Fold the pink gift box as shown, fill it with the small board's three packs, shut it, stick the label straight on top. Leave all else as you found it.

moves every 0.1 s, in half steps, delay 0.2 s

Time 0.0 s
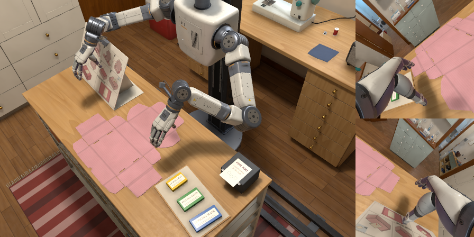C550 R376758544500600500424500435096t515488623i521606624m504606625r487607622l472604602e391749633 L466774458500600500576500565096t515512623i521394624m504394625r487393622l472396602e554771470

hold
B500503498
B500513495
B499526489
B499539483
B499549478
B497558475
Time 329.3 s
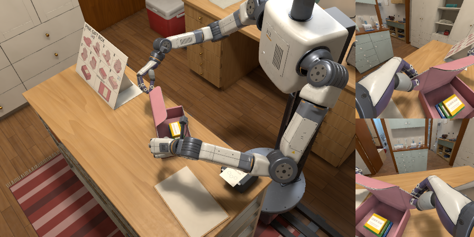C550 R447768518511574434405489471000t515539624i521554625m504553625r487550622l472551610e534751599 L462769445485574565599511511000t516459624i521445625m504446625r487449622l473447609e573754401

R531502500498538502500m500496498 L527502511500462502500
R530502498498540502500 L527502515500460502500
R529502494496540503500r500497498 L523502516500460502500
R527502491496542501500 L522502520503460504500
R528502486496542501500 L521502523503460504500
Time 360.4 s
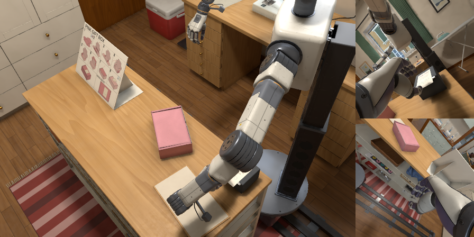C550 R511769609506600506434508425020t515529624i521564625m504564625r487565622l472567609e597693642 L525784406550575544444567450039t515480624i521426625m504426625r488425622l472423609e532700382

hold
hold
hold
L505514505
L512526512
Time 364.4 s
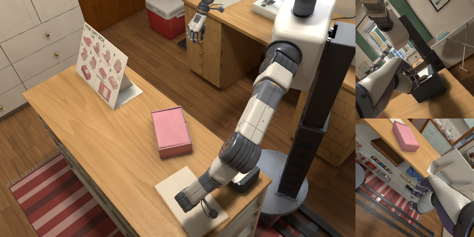C550 R511769609506600506434509425020t515529624i521564625m504564625r487565622l472567609e597693642 L531788413550574545444567451000t516461622i521448624m504448624r488450621l473448609e532702383

L512442508505500495500i499505498m500503499l500501500
L507442507507500493500t500494499i499506498
L505444503507500493500i500505498l500501500
L502446502508500490500t501494498i500506498m501503499l500501500
L500458500507500493500t501493498m501504499
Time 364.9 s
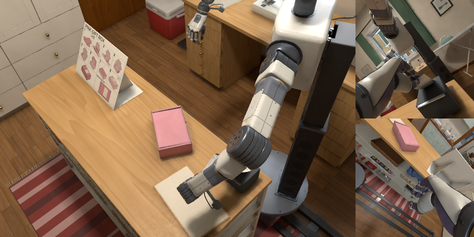C550 R511769609506600506434508425020t515529624i521564625m504564625r487565622l472567609e597693642 L535773415553570547447571453000t515461623i520449625m504449625r488451621l473450609e537691380

hold
L498496500
hold
L500500500
B500500501
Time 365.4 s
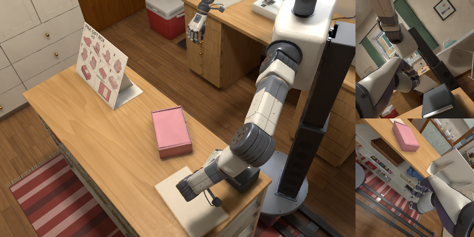C550 R511769609506600506434508425020t515529624i521564625m504564625r487565622l472567609e597693642 L535766416555567550450574455000t516461624i521449625m505449625r488451621l473451609e538688379

B501500509
B502499525
B503498543
B504498557
B505498566
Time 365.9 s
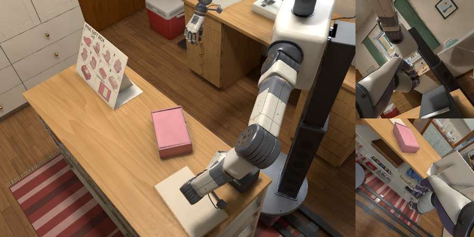C550 R506769605505600506438508422020t515529624i521564625m504564625r487565622l472567609e593693642 L538766413553567552452574453000t516461624i521449625m505449625r488451621l473451609e542688377

Li499507498m500504498 B505497569
B504497569
B504498560
B503498548
B502498531
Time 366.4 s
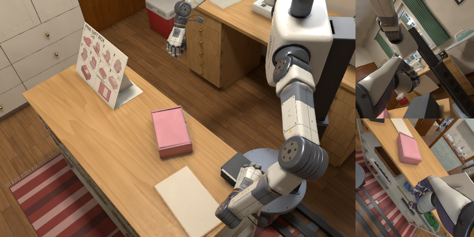C550 R483769579504600508457509410020t515529624i521564625m504564625r487565622l472567609e560693636 L559766400540567563464574443000t515461624i520450625m504450625r488451621l473451609e570688367

B501499514
hold
hold
hold
hold
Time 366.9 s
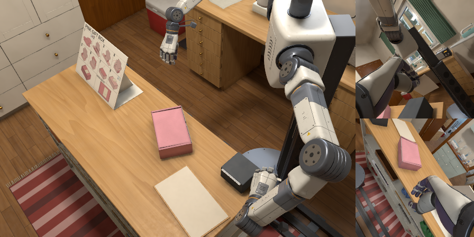C550 R477769570503600508464509407020t515529624i521564625m504564625r487565622l472567609e546693631 L567766397535567566469574441000t515461624i520450625m504450625r488451621l473451609e583688364

hold
R490500469500494500500 L486500513502490502500
R480500439500488500500 L473500530502478502500
R470500408500482500500 L461500542505470503500
R466500395500480500500 L454500548505464505500
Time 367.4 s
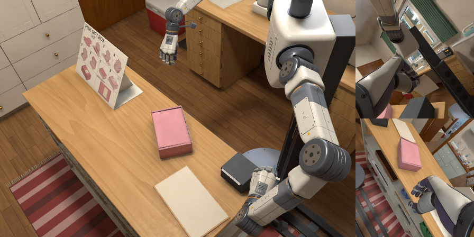C550 R476769567503600508467508406020t515529624i521564625m504564625r487565622l472567609e545693631 L565766399531566568471575440000t515461624i520450625m504450625r488451621l473451609e583688364

R464500385500480500500 L451500552507462505500
R464500387500480500500 L451500554507460505500
R466500386500478500500 L452498556507460505500
R464500387500478502500 L451498554505460505500
R464500385500478502500 L452500556505460505500t500492497m500505497
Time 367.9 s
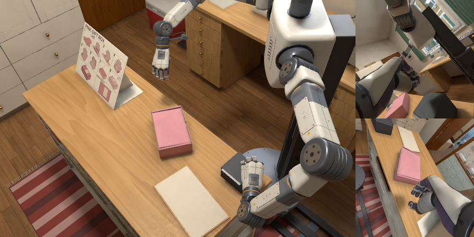C550 R467769540502600509483509402020t515529624i521564625m504564625r487565622l472567609e527695614 L552766412507563577487577438000t515461624i520450625m504450625r488451621l473451609e583687364

R464504389500480502500 L451500554505460505500
R473518401500482500500 L452500556507460505500
R483536420500488500500 L452500556507458507500
R492550449500494500500 L451500560507458507500m500503498
R499552474 L451500560505460505500
